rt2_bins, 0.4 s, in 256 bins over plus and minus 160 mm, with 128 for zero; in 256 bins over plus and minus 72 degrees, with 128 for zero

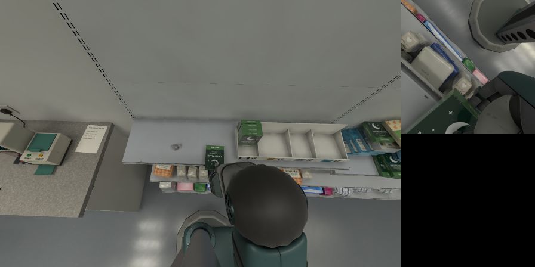R 14 460 122, -3 89 -45, -6 -46 -89, 20, tips 15 29 124, 21 63 125, 4 65 125. Base. Head 90 62. Camera -60 238 890, 0 47 -88, 100 0 0

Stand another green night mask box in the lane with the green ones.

0 127 124 153 115 129 121 248 129 130 126 128 125 127 127 127 127 128 128 128 128 128
